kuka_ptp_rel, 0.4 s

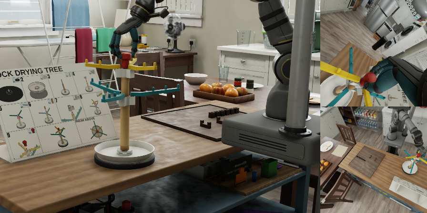R joints -36 17 8 83 17 49 -36, 392 388 333, 1 -2 -100, 32 95 -2, 27, tips 14 18 105, 17 58 105, 4 58 105. Torso joints 580. Base. Camera -714 1361 495, 68 -70 -21, -71 -70 2

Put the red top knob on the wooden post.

PTP_REL {A1 -18.83, A2 -0.46, A3 -11.84, A4 0.72, A5 -32.23, A6 2.22, A7 61.48}
GRIP(11.9)
SET_thumb({thumb_x -1.0, thumb_y -0.9, thumb_z 0.1})
